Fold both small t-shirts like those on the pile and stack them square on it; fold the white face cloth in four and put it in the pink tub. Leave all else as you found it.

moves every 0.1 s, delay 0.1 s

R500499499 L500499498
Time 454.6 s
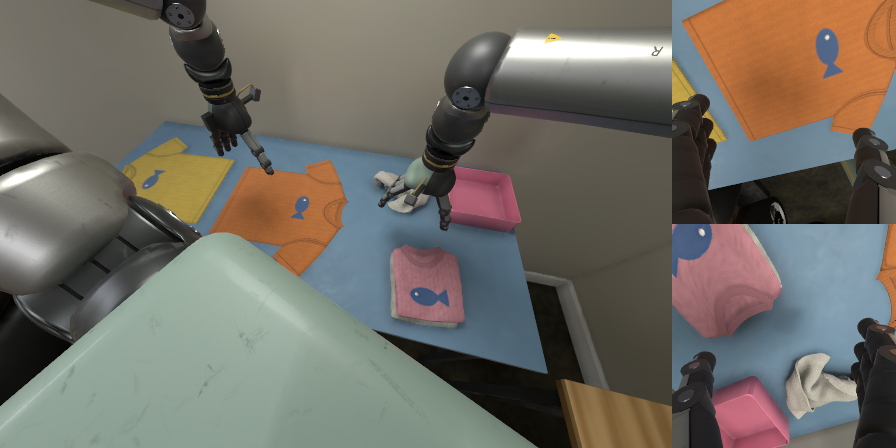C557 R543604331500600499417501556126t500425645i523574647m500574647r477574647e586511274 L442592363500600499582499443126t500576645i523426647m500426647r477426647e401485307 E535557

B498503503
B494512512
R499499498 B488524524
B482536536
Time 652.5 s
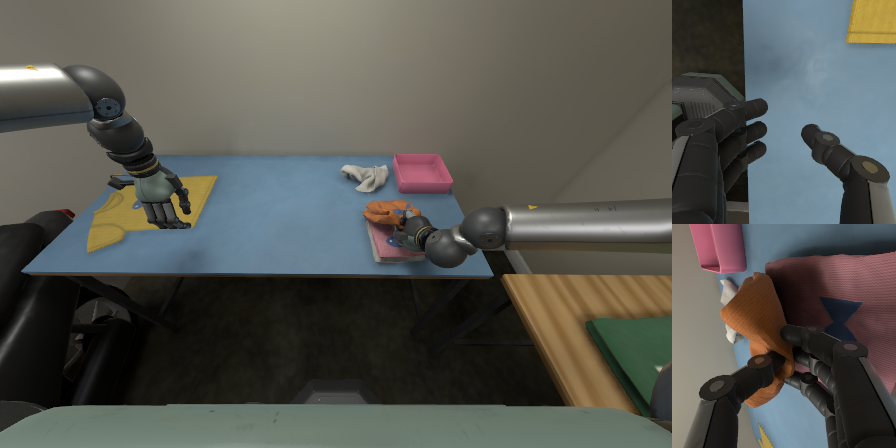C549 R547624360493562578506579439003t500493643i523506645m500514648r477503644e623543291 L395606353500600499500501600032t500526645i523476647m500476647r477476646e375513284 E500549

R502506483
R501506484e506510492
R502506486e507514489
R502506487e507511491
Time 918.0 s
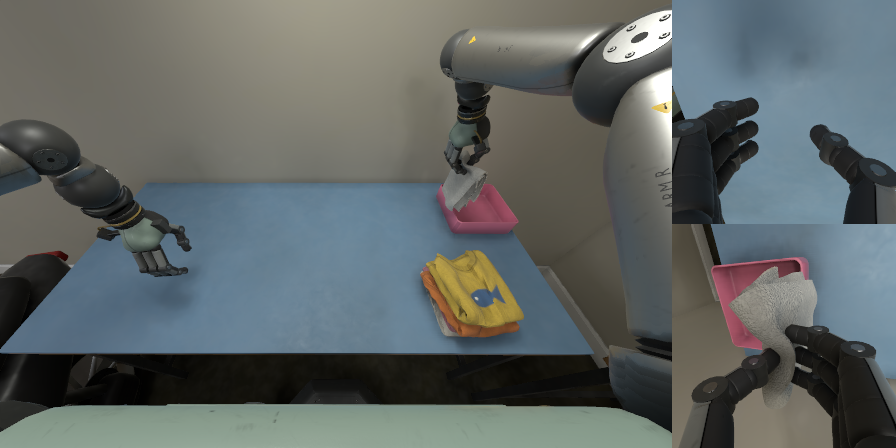C549 R591590391534594505406534501009t500488643i523510644m500515646r477510644e572513313 L400616328514599500500499600048t500534645i523468647m500468647r477468647e357534262 E500549

hold
hold
hold
hold
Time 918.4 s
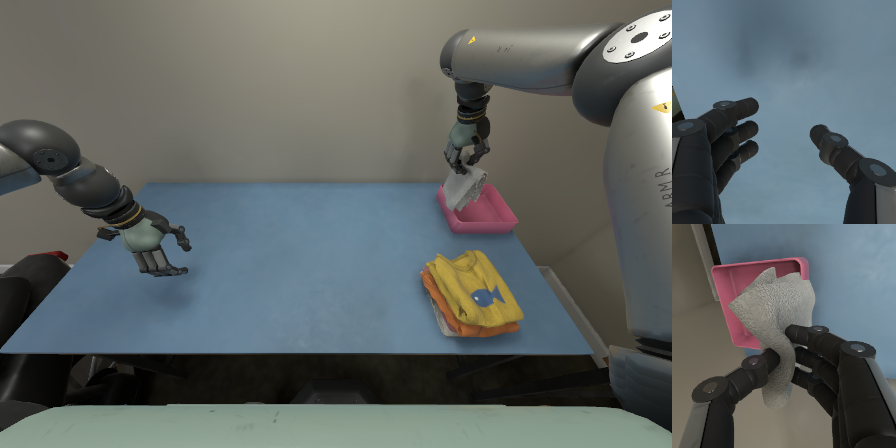C549 R590590391534594505406534501009t500488643i523510644m500515646r477510644e572513313 L400616328514599500500499600048t500534645i523468647m500468647r477468647e357534262 E500549

hold
hold
hold
hold
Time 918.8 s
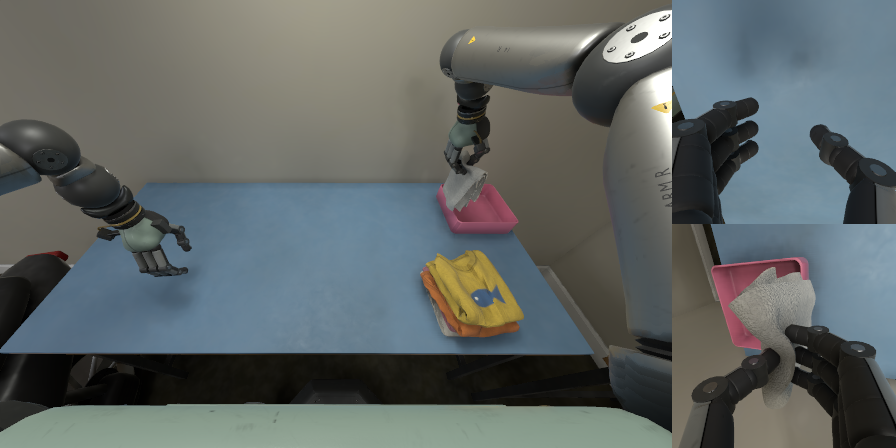C549 R590590391534594505406534501009t500488643i523510644m500515646r477510644e572513313 L400616328514599500500500600048t500534645i523468647m500468647r477468647e357534262 E500549

hold
hold
hold
hold
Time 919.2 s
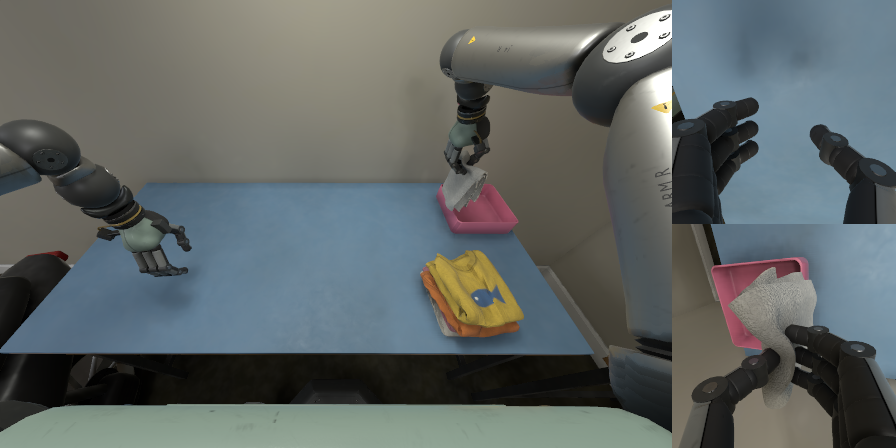C549 R590590391534594505406534501009t500488643i523510644m500515646r477510644e572513313 L400616328514599500500500600048t500534645i523468647m500468647r477468647e357534262 E500549

B500499500
B501490500
B502476500
B503461500
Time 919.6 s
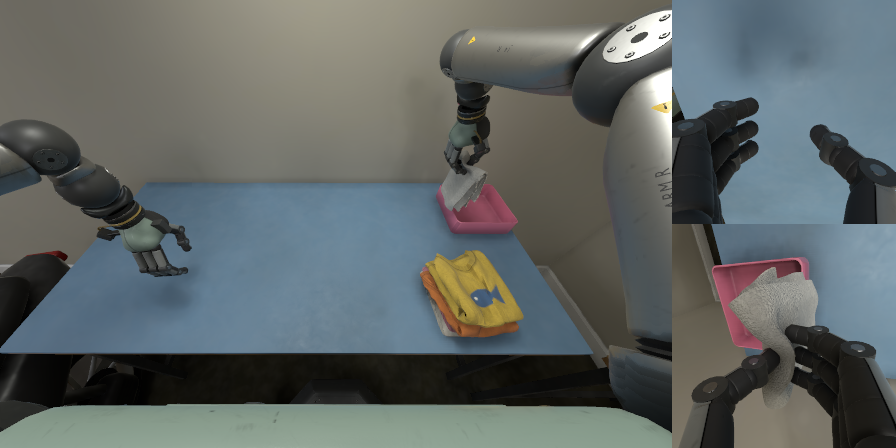C549 R591590391535594505406535501009t500488643i523510644m500515646r477510644e574513313 L400617328514599501500499600048t500534645i523468647m500468647r477468647e358534263 E500549

B503451500
B504444500
B504445500
B504451500
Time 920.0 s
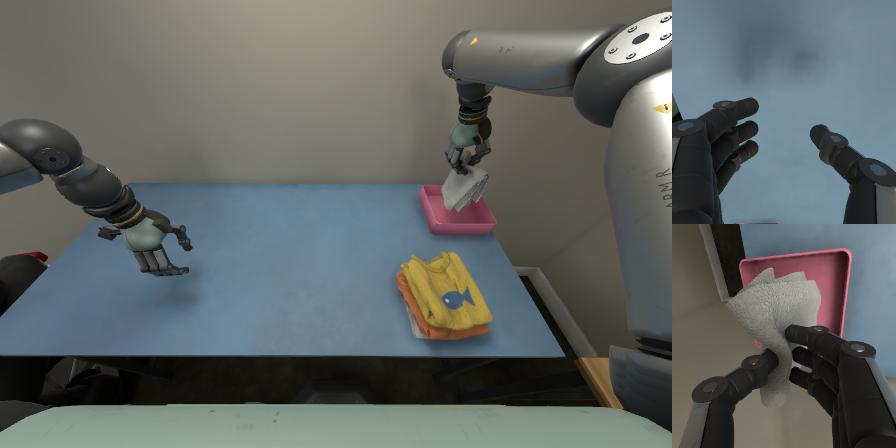C549 R591591391534594505406534501009t500488643i523510644m500515646r477510644e573513313 L401616328514599500500499600048t500534645i523468647m500468647r477468647e357533263 E500549

B503462500
Rr500496499 B502476500
B501490500
hold
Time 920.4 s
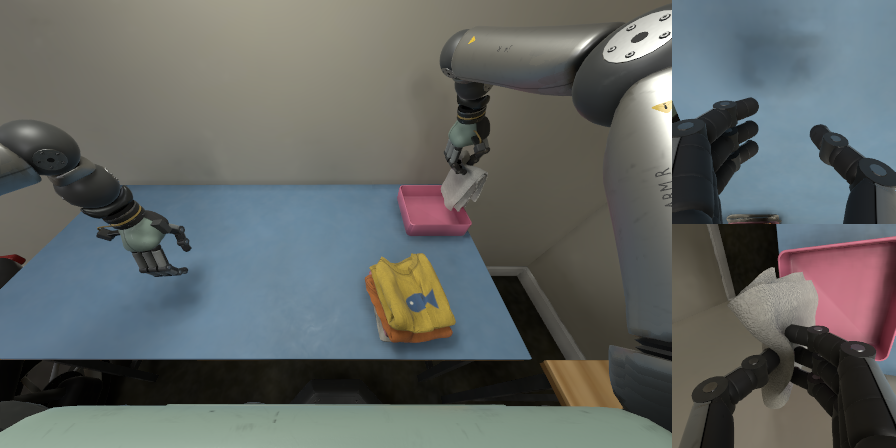C549 R590591391534594505406534501009t500488643i523510644m500515646r477510645e571512313 L399616327513599500500500600048t500534645i523468647m500468647r477468647e355534262 E500549

Rm500492498
hold
hold
hold
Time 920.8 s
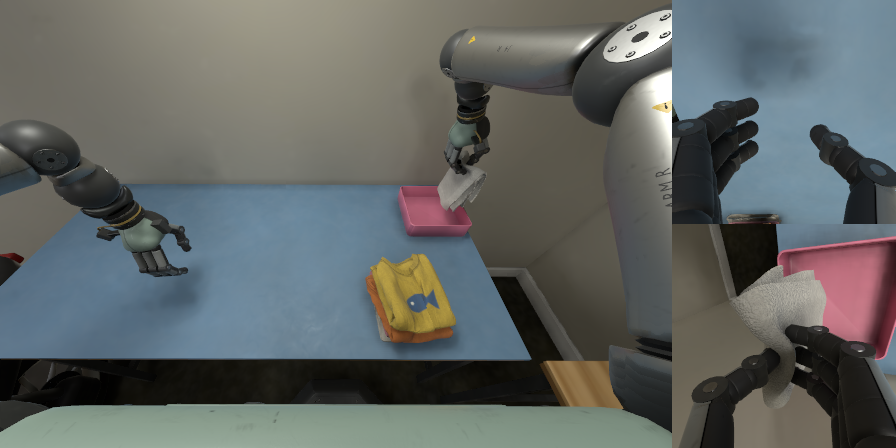C549 R591590391534594505406534501009t500488643i523510644m500515646r477509645e573512313 L400616328514599500500500600048t500534645i523468647m500468647r477468647e358534262 E500549

hold
hold
hold
hold
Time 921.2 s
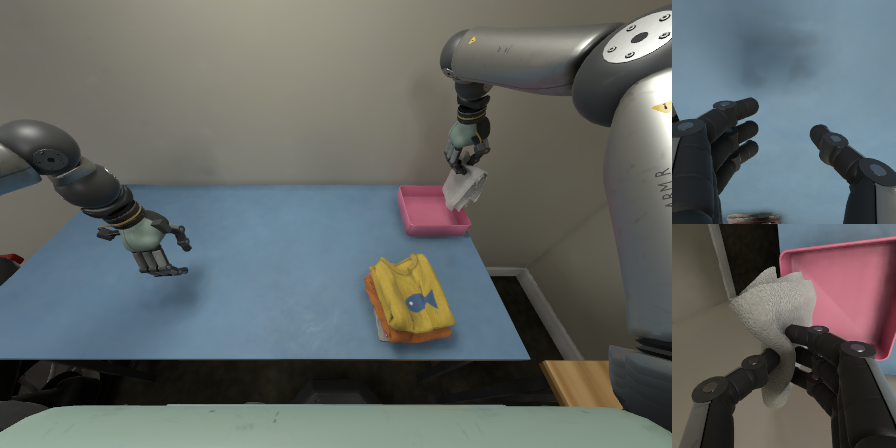C549 R590591391534594505406534501009t500488643i523510644m500515646r477509645e572513313 L400616328514599500500499600048t500534645i523468647m500468647r477468647e357534262 E500549

hold
hold
hold
hold
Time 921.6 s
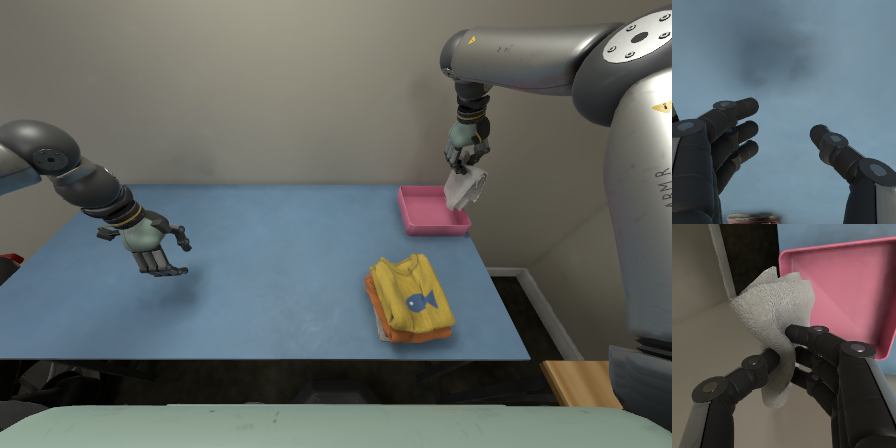C549 R590590391534594505406534501009t500488643i523510644m500515646r477509645e572513313 L400616328514599500500500600048t500534645i523468647m500468647r477468647e357534262 E500549

hold
hold
hold
hold
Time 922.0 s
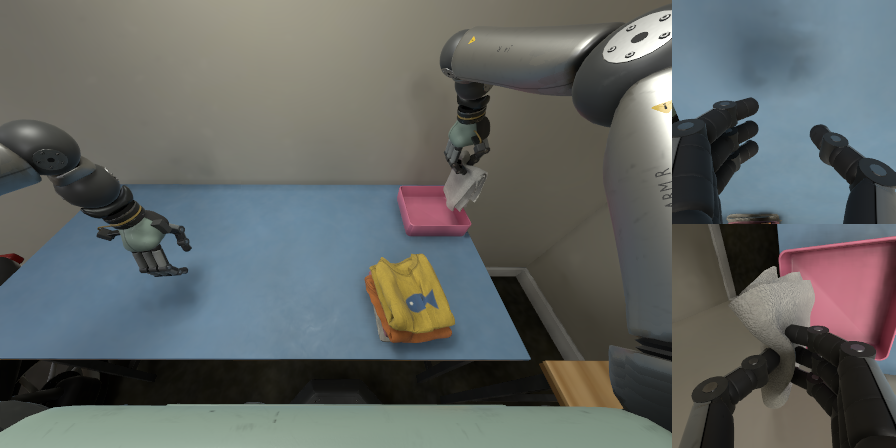C549 R590590391534594505406534501009t500488643i523510644m500515646r477509645e572513313 L400616328514599500500500600048t500534645i523468647m500468647r477468647e357534262 E500549

hold
hold
hold
hold
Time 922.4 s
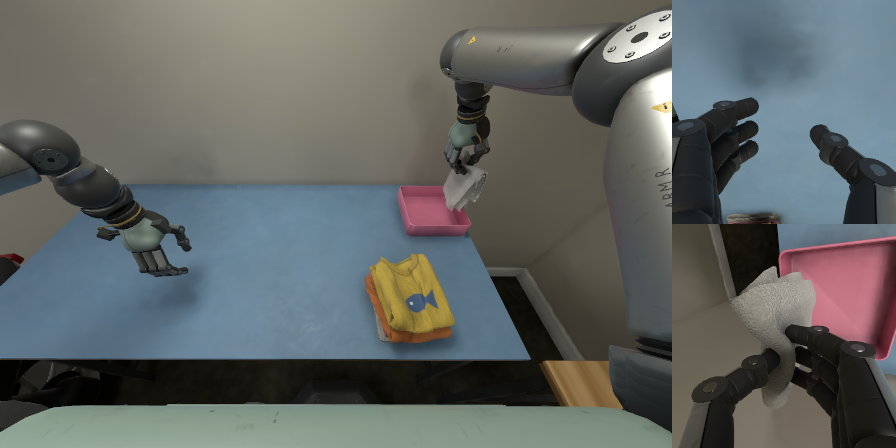C549 R590590391534594505406534501009t500488643i523510644m500515646r477509645e572513313 L400616328514599500500500600048t500534645i523468647m500468647r477468647e357534262 E500549

hold
hold
R502502499
R504505499
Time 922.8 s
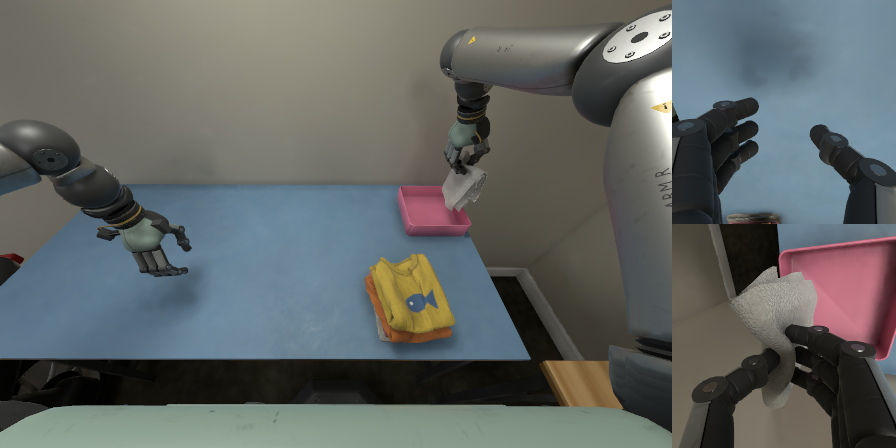C549 R590590391534594505406534501009t500488643i523510644m500515646r477509645e572513313 L400616328514599500500500600048t500534645i523468647m500468647r477468647e357534262 E500549

R505508499
R506509500
R507511500
R507512500
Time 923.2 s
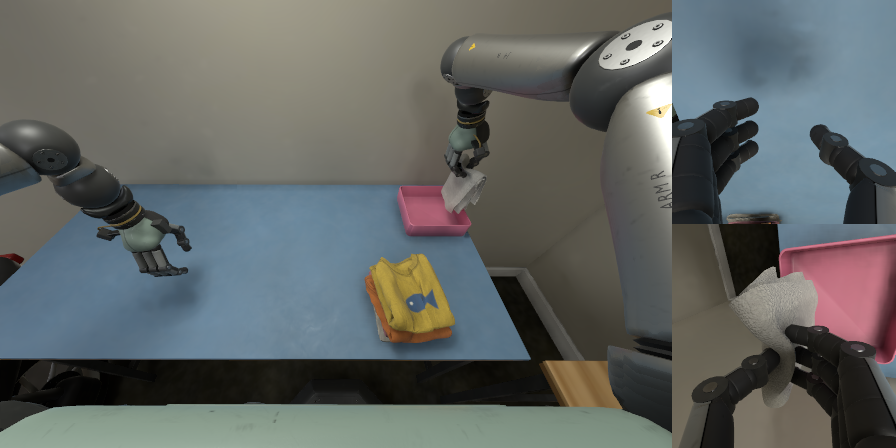C549 R592594392534594505406534501009t500488643i523510644m500515646r477509645e573514314 L400616328514599500500499600048t500534645i523468647m500468647r477468647e357534262 E500549

R507513500499500500500
R507513501
R507513501
R507513500
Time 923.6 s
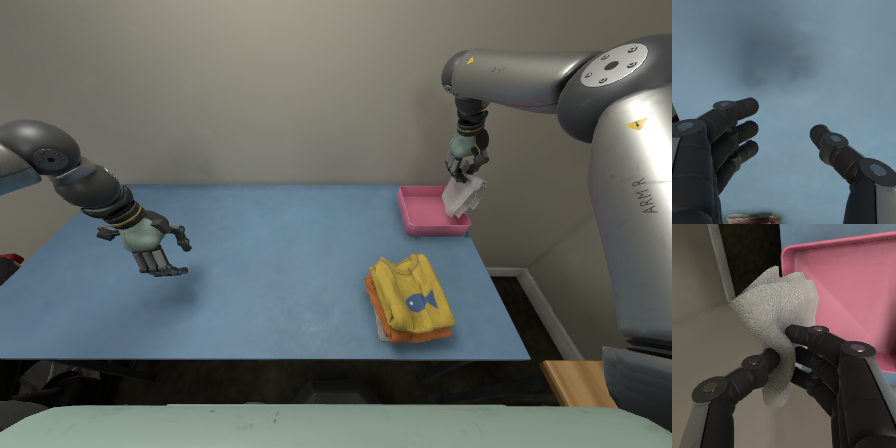C549 R595600393534594504406534501009t500488643i523510644m500515646r477509645e574519316 L400616328514599500500499600048t500534645i523468647m500468647r477468647e357534262 E500549

R506513499
R505512499
R504510499
R503509499
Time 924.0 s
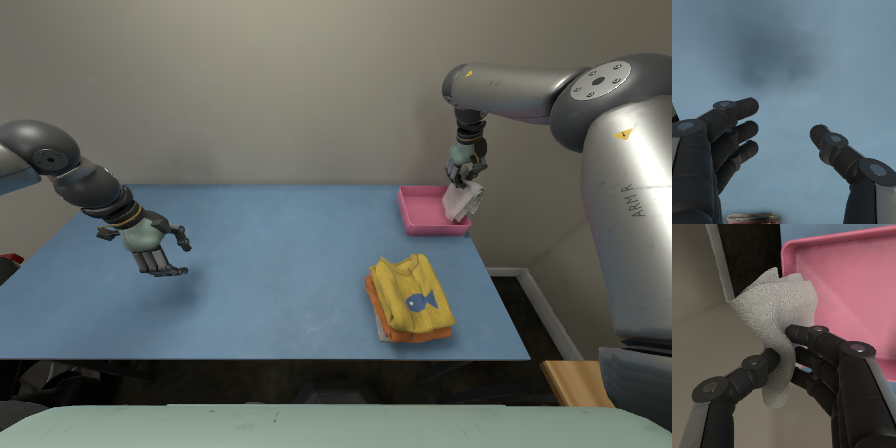C549 R597606393534594504406534500009t500488643i523510644m500515646r477509645e575523317 L400616328514599500500499600048t500534645i523468647m500468647r477468647e357534262 E500549

R500507499
R497506499
R493505498500500501500
R491505498
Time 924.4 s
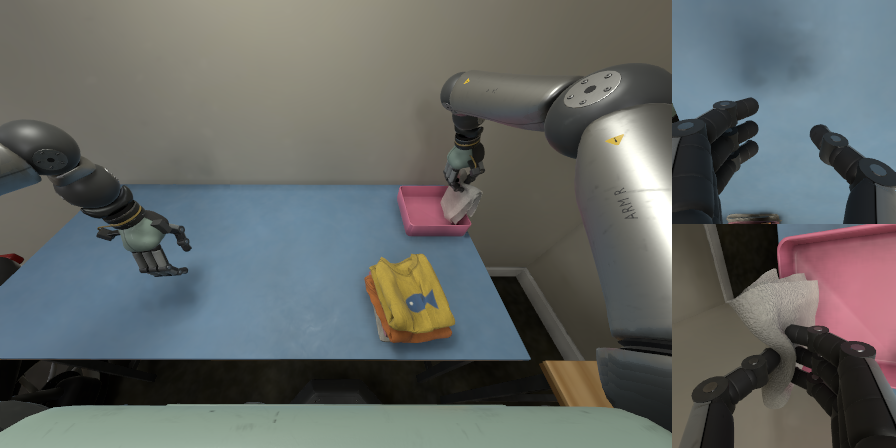C549 R597609394534594504406534500009t500488643i523510644m500515646r477509645e575525317 L400616328514599500500499600048t500534645i523468647m500468647r477468647e357534262 E500549

R489504498500500501500
R488504498500500501500
R488505498500500501500
R489506498500500502500
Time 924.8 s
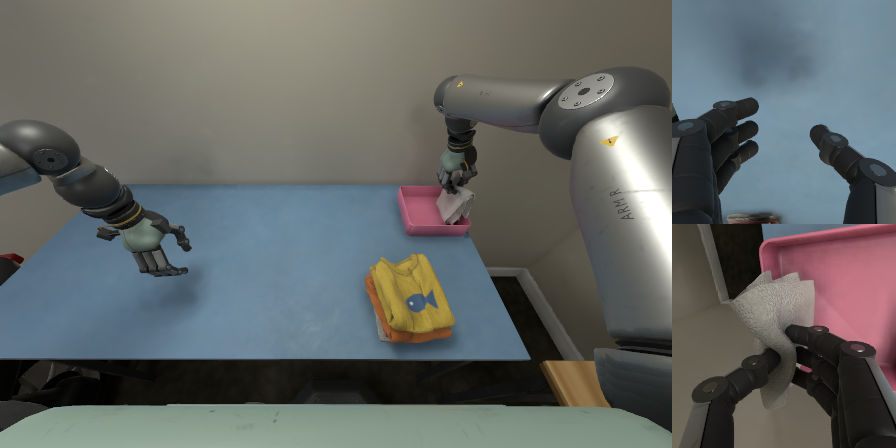C549 R592611393532595504405532500009t500488643i523510644m500515646r477509645e574525318 L400616328514599500500500600048t500534645i523468647m500468647r477468647e357534262 E500549

R489507498500500502500
R490507499500500502500
R489508499500500502500
R489509498500501503500
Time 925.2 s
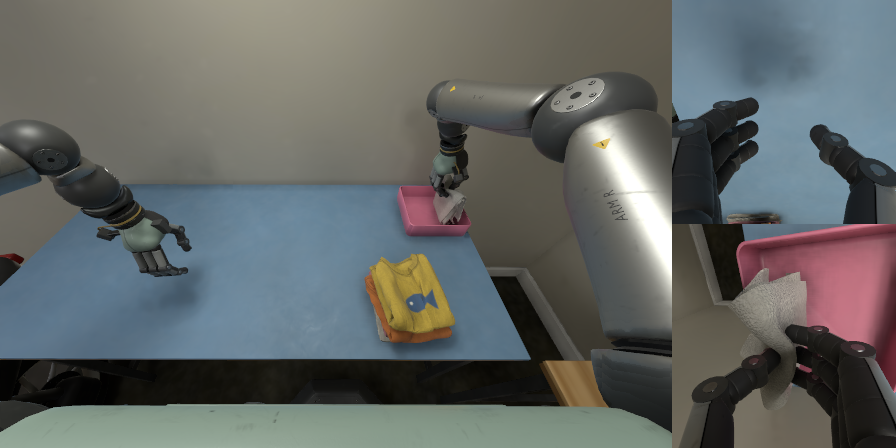C549 R587615393530595503405530500009t500488643i523510645m500515646r477509645e573527318 L400616328514599500500499600048t500534645i523468647m500468647r477468647e357534262 E500549

R490510498500500503500
R491509498500500502500
R493507498501500502500
R495504499501500503500
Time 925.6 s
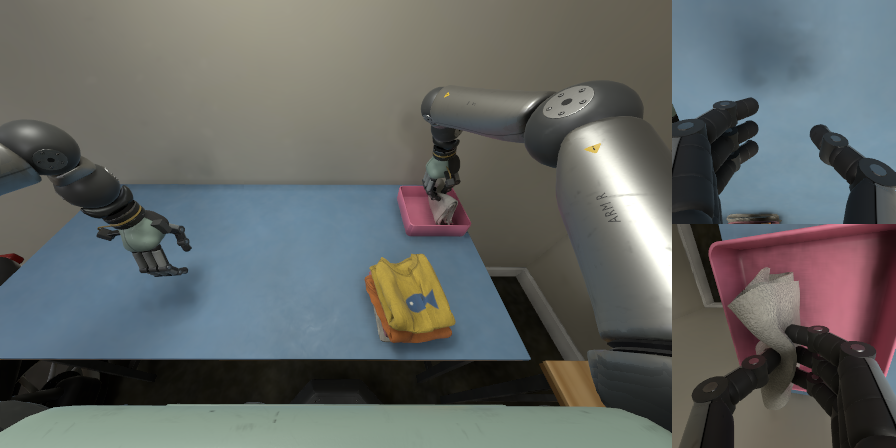C549 R582619393527596503404527500009t500488643i523510645m500515646r477509645e572529319 L400616328514599500500500600048t500534645i523468647m500468647r477468647e357534262 E500549

R498502499
hold
hold
hold
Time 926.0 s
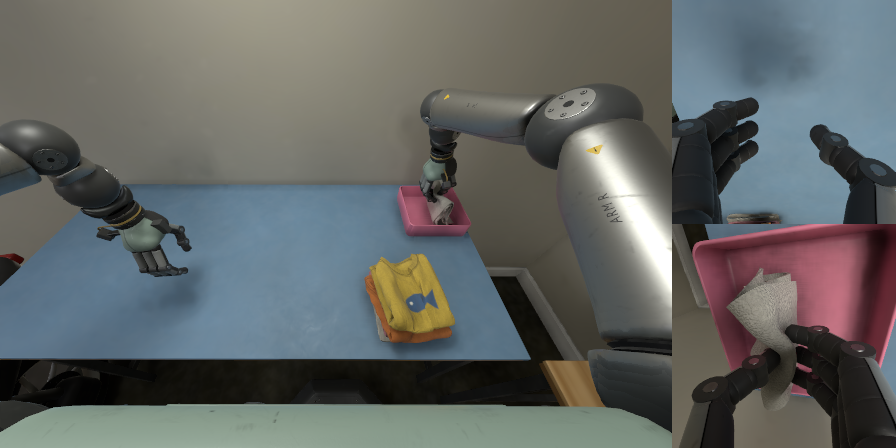C549 R580621394524597504403524500009t500488643i523510645m500515646r477509645e573530319 L400616328514599500500500600048t500534645i523468647m500468647r477468647e357534262 E500549

R501499498
hold
R503500498500500499500
R504502499500500498500
R506504499500500498500
R508504499500500498500
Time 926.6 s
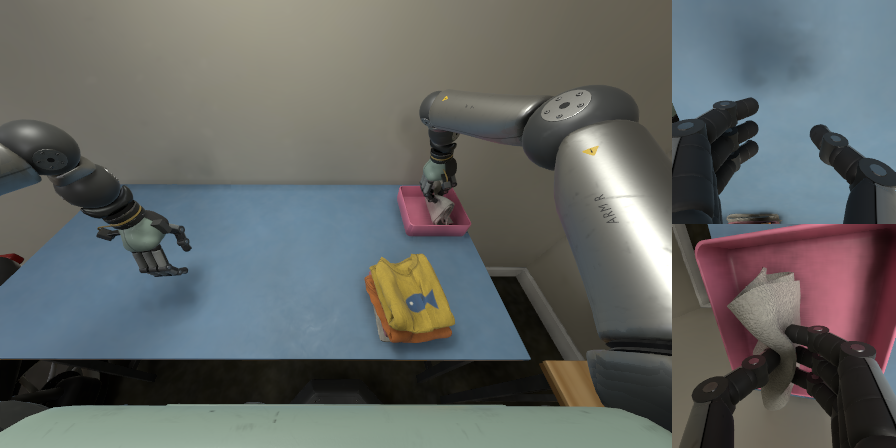C549 R581621394526597504403526500009t500488643i523510645m500515646r477509645e573530319 L400616328514599500500499600048t500534645i523468647m500468647r477468647e357534262 E500549

R509505498500500498500e498512503
R508505498500500498500e498514503
R508505498500501498500
R507505499
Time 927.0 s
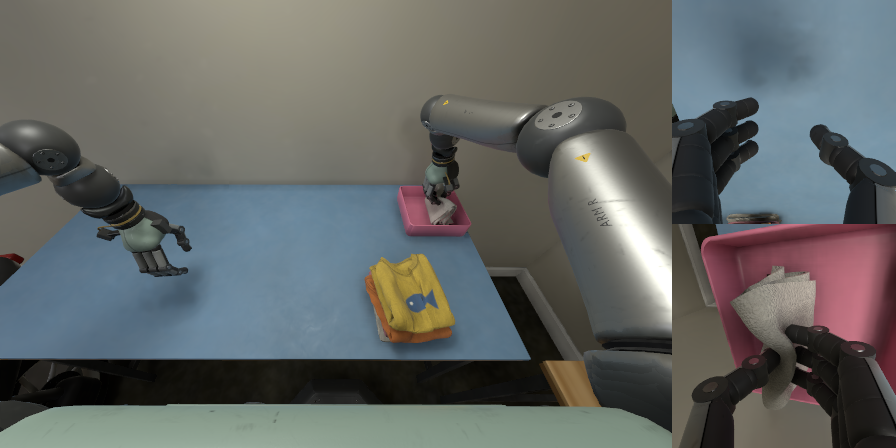C549 R584624394529596503404529500009t500488643i523510645m500515646r477509645e573533320 L400616328514599500500500600048t500534645i523468647m500468647r477468647e357534262 E500549

R506505499500500498500
R503505498
R500504498
R499503498
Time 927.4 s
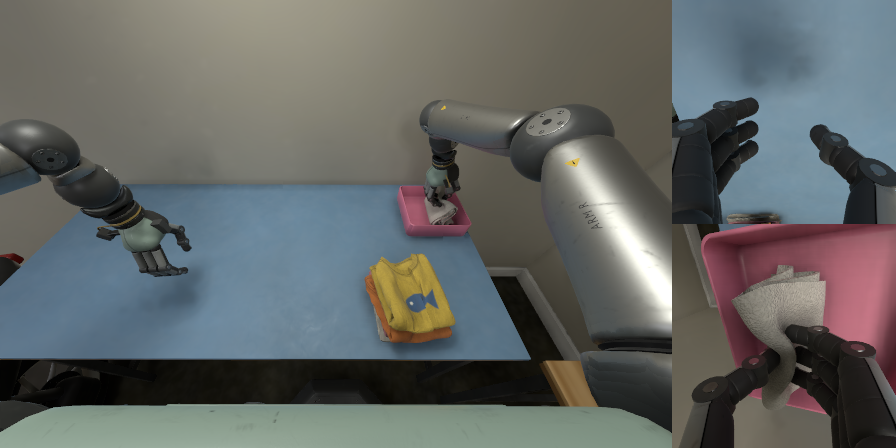C549 R586626394531595503405531500009t500488643i523510645m500515646r477509645e572536320 L400616328514599500500499600048t500534645i523468647m500468647r477468647e357534262 E500549

R496503498
R493503498500500501500
R492503499500500502500
R493503499
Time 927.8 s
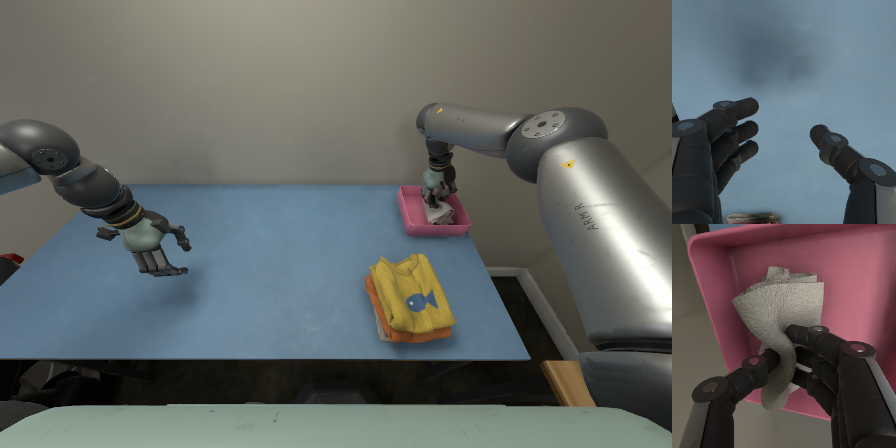C549 R583628394530595503405530500009t500488643i523510645m500515646r477509645e571537321 L400616328514599500500499600048t500534645i523468647m500468647r477468647e357534262 E500549

R494502498501500501500
R495502498
R498500498500500501500
hold
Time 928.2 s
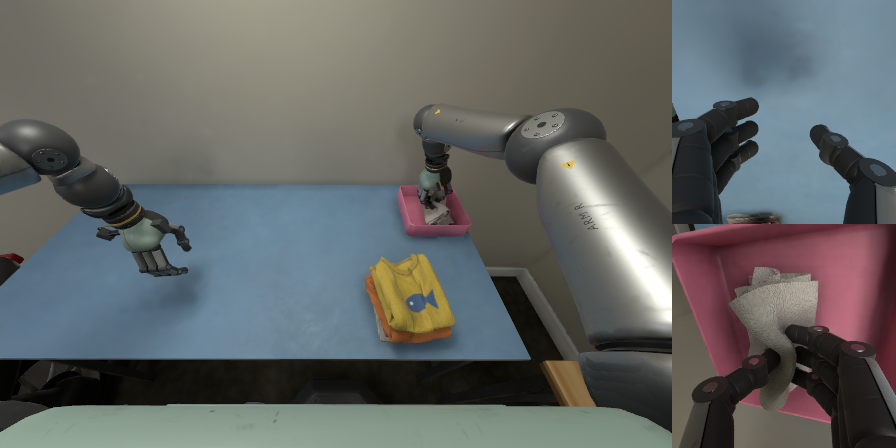C549 R581629394528596503404528500009t500488643i523510645m500515646r477509645e571537321 L400616328514599500500499600048t500534645i523468647m500468647r477468647e357534262 E500549

hold
R501500498
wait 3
R502500497
hold
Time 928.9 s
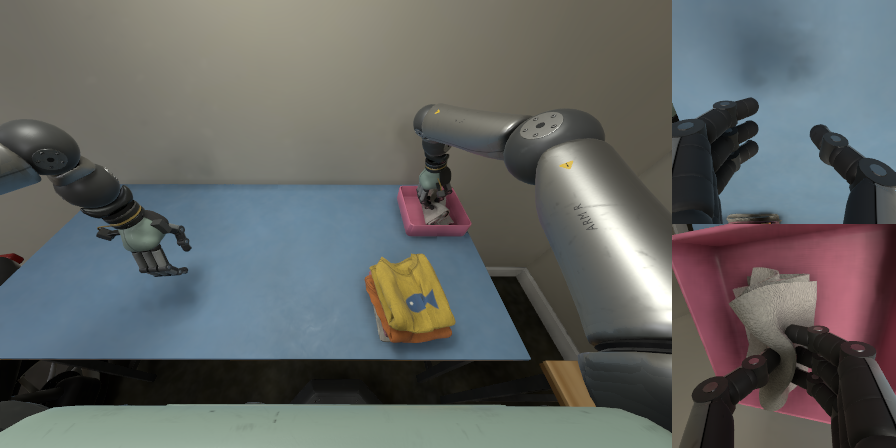C549 R580629394528596503404528500009t500488643i523510645m500515646r477509645e571537321 L400616328514599500500500600048t500534645i523468647m500468647r477468647e357534262 E500549

hold
hold
R500499498500500501500
R498500499500500502500
R497501499500500503500
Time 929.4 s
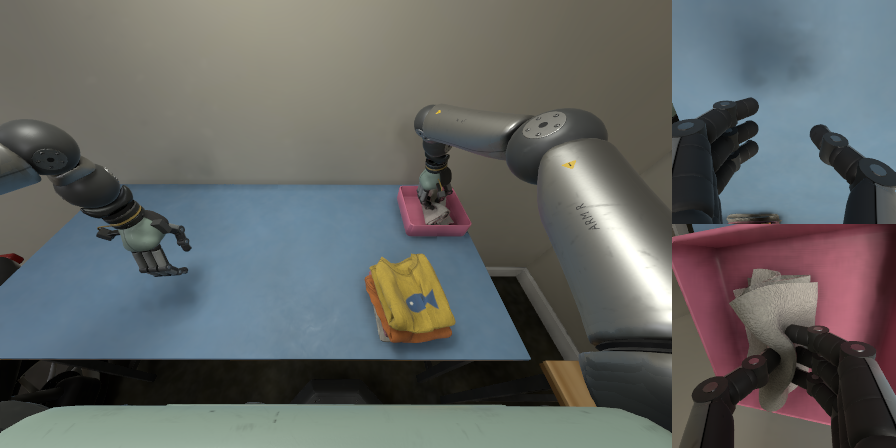C549 R581629394527596503404527500009t500488643i523510645m500515646r477509645e572537321 L400616328514599500500500600048t500534645i523468647m500468647r477468647e357534262 E500549

R496501499500500503500
R496501499501500503500
R496501499501500503500
R496501498500500503500
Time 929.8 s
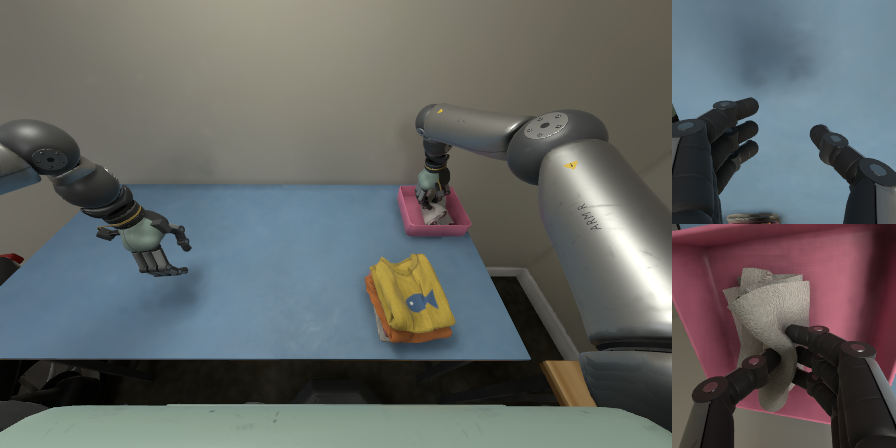C549 R578630394523597503403523500009t500488643i523510645m500515646r477509645e573537320 L400616328514599500500500600048t500534645i523468647m500468647r477468647e357534262 E500549

R496501499500500503500
R496501499500500503500
R496501499500500503500
R496502498500500503500
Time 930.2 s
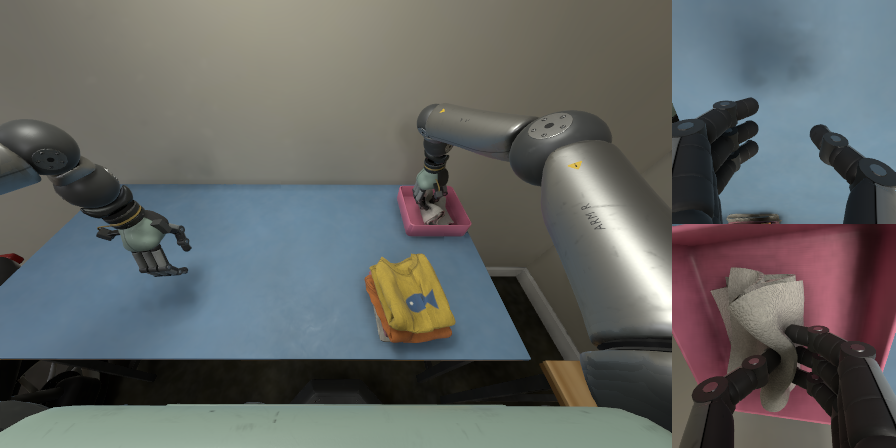C549 R576630394519598503402519500009t500488643i523510645m500515646r477509645e573538320 L400616328514599500500500600048t500534645i523468647m500468647r477468647e357534262 E500549

R497503498500501503500
R497503498500501503500
R497502499501500503500
R497502498
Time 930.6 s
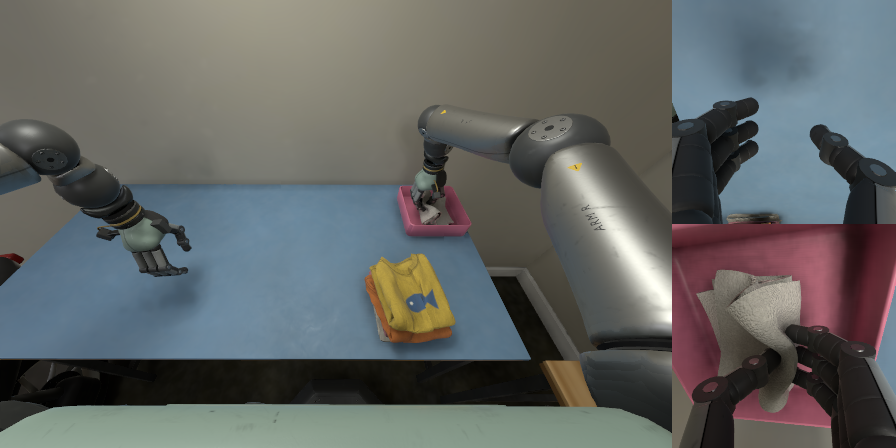C549 R574632394515599503401515501009t500488643i523510645m500515647r477509645e574539320 L400616328514599500500500600048t500534645i523468647m500468647r477468647e357534262 E500549

R497503498500500503500t500510496
R497503498500500503500
R498503499500500503500
R498503499500500504500t500510496
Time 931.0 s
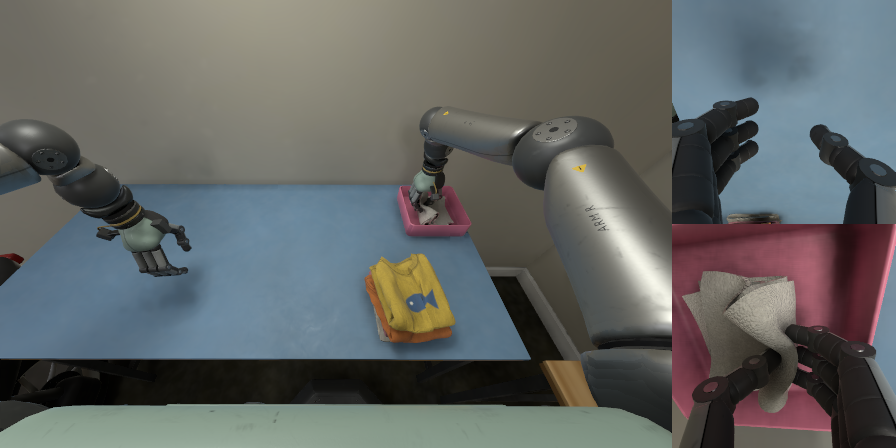C549 R572633394511599503401511501009t500489643i523511645m500515647r477509645e575539320 L400616328514599500500499600048t500534645i523468647m500468647r477468647e357534262 E500549

R498502498i500496499
hold
hold
R502499498500500501500t500510496
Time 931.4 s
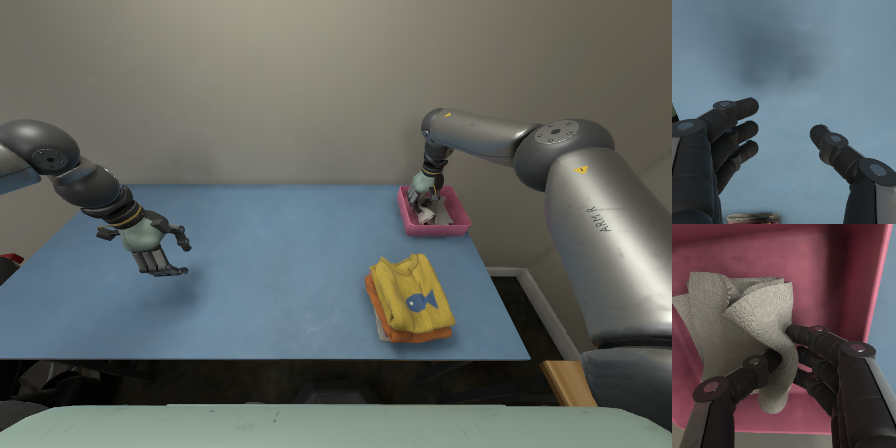C549 R571634394507600503400507500009t500489643i523511645m500516647r477509645e576540320 L400616328514599500500500600048t500534645i523468647m500468647r477468647e357534262 E500549

hold
hold
Rm500490497r500496499
hold
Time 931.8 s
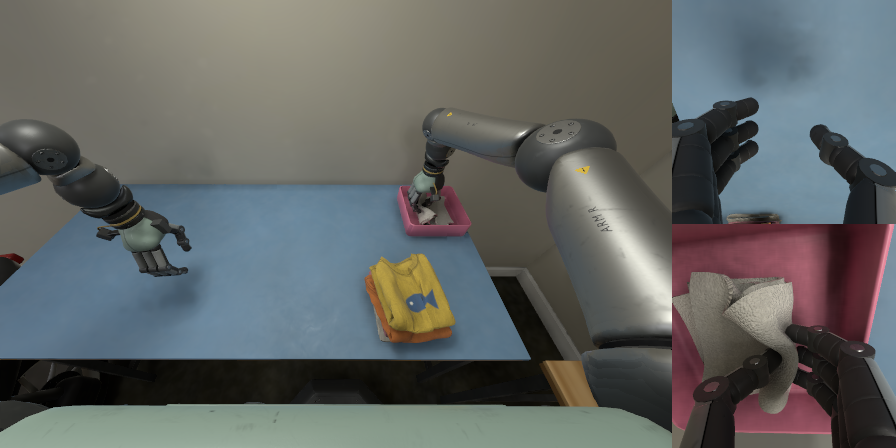C549 R571634394507600503400507500009t500489643i523511645m500516647r477510645e577540320 L400616328514599500500499600048t500534645i523468647m500468647r477468647e357534262 E500549

R500499498500500501500
Rt500509496m500491497
R501498498501500502500t500504499i500499500m500494498r500499500
R500497498t500496501i500504501m500499499r500505501
R500497499500500502500t500491502i500507501m500502499r500508501
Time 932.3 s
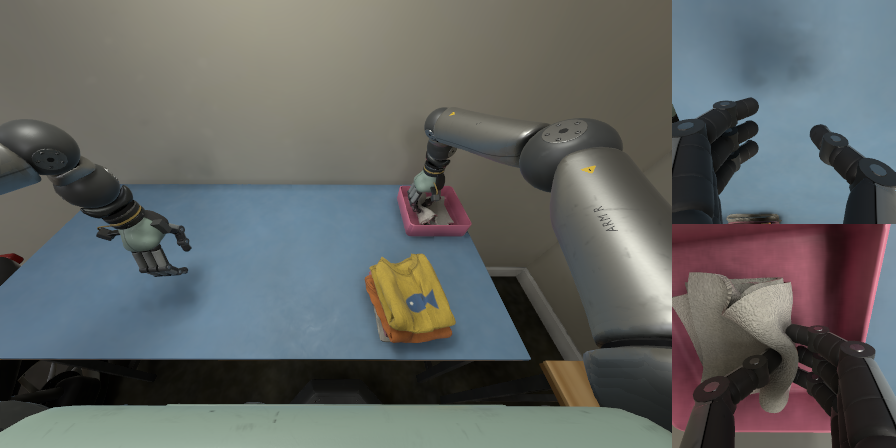C549 R572634394505600504400505500010t500488643i523511646m500516647r477510646e578540320 L400616328514599500500500600048t500534645i523468647m500468647r477468647e357534262 E500549

R500498499500500502500t500493501m500500499
R500498498500500502500t500490501i500507500m500504499r500507500
R500498498500500502500t500496500i500503500m500502500r500503500
R501498498500500502500t500495500i500504500m500505500r500505500
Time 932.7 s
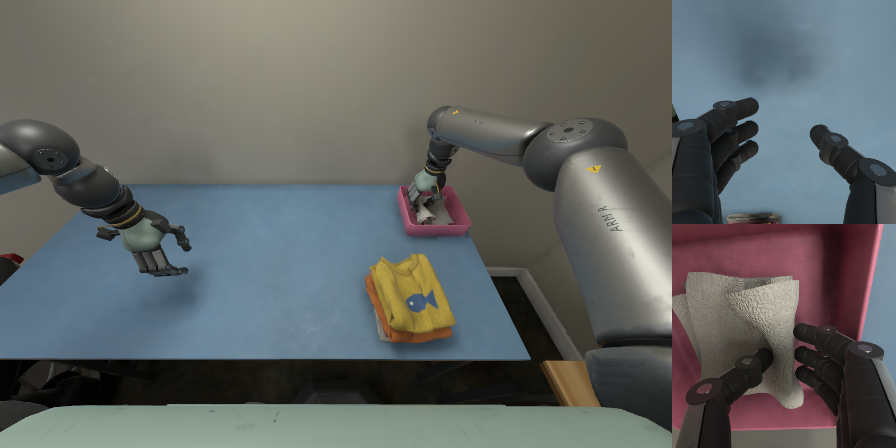C549 R571633394502600504400502500020t500480645i523519646m500518646r477518647e579540319 L400616328514599500500500600048t500534645i523468647m500468647r477468647e357534262 E500549

R501499498t500494500i500506500m500506500r500506500
Rt500495500
Rm500504500
hold
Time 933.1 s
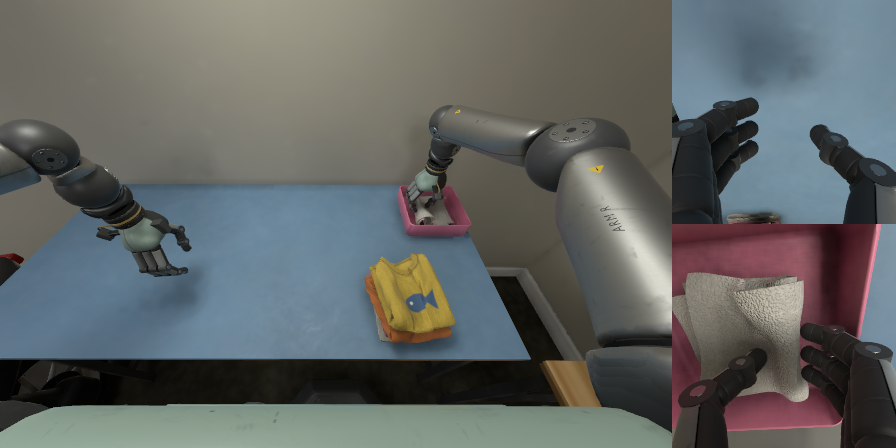C549 R571633394501600503400501500031t500474645i523524646m500524646r477524647e579539319 L400616328514599500500499600048t500534645i523468647m500468647r477468647e357534262 E500549

Rt500499500i500501500r500501500
R500497498t500499500
R499495498t500499500i500501500m500501500r500501500
R499492498501500501500t500499500r500501500
R499490498t500498500i500501500m500502500r500502500
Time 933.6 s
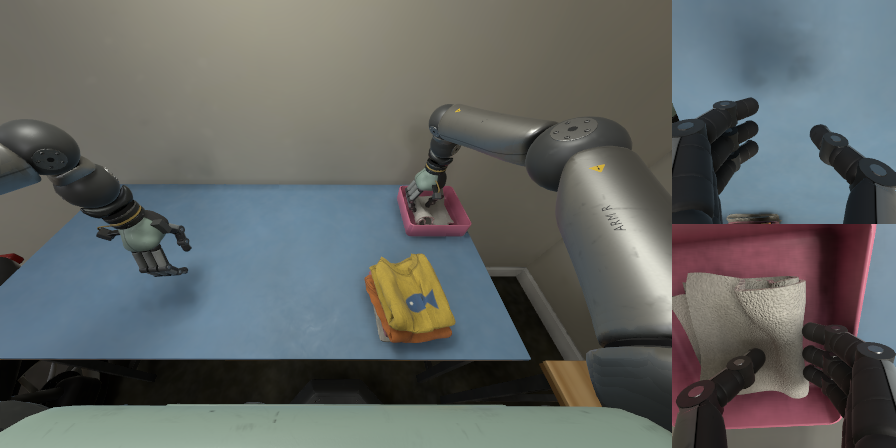C549 R570632394501600503400501500034t500473645i523525646m500525646r477525647e580539319 L400616328514599500500500600048t500534645i523468647m500468647r477468647e357534262 E500549

R499488498i500501500
R498488498i500502500
R498487498i500501500
R498487498t500499500i500501500m500501500r500501500
